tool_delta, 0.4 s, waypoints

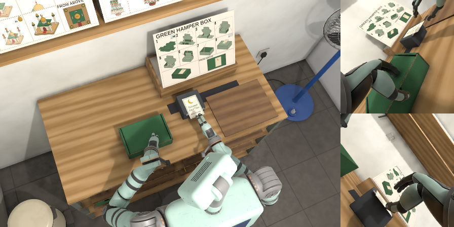R 230 1491 604, -30 56 77, -35 -82 46, 38, tips 13 14 104, 18 64 106, 4 64 105. L 15 1522 487, 1 98 17, -3 17 -98, 50, tips 12 -8 105, 18 -70 106, 3 -71 105. Base. Camera 1604, 5 92 39, 100 -6 0

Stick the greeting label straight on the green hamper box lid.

R487490488504502517501t500500500i500500500m500500500 L470486472497502515500t500500500i499500500m500500500 B500500500
